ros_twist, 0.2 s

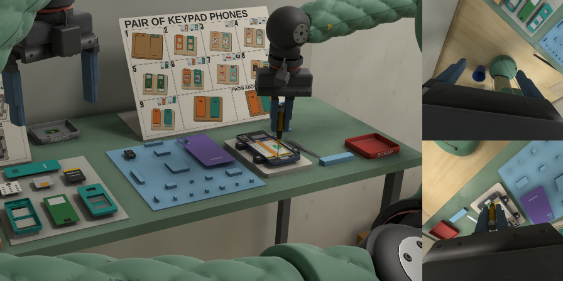R 538 -222 107, 1 -1 -100, 73 68 1, 15. L 550 328 302, 0 0 -100, 0 -100 0, 110. Camera -111 798 604, 58 -71 -41, -77 -64 3

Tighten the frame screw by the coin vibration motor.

right_twist: {linear: {x: 0.002, y: -0.001, z: 0.000}, angular: {x: 0.01, y: 0.02, z: 2.07}}
right_gripper: {position: 0.000}
left_twist: {linear: {x: 0.000, y: 0.000, z: 0.000}, angular: {x: 0.00, y: 0.00, z: 0.00}}
left_gripper: {position: 0.110}
